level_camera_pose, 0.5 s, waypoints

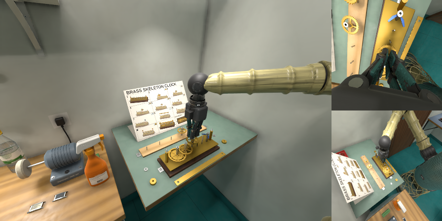R 128 370 486, 0 100 0, 53 0 -85, 6. Base. Camera 1350, 0 46 89, 100 0 0
R532592371500600500553500415006 B500500500

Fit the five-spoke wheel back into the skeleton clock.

R532595372500600500554500416000
